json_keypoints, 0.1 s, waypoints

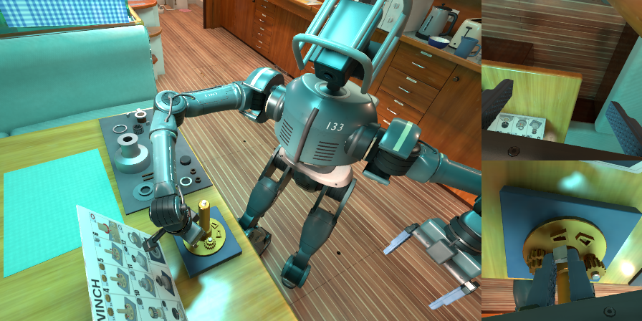R 476 -127 89, -34 0 -94, -1 -100 0, 15. L 317 358 253, 29 -17 -94, 50 86 -1, 110. Base. Camera 751 174 772, -62 -39 -68, -60 80 9
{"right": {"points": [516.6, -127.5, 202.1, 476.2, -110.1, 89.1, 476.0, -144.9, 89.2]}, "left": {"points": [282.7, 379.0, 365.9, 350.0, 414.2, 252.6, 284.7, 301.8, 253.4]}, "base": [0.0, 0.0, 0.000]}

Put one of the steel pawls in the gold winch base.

{"right": {"points": [514.3, -127.8, 190.1, 473.9, -117.5, 77.1, 473.8, -137.6, 77.1]}, "left": {"points": [283.0, 378.5, 366.4, 350.4, 413.7, 253.0, 285.1, 301.3, 253.9]}, "base": [0.1, 0.0, 0.000]}
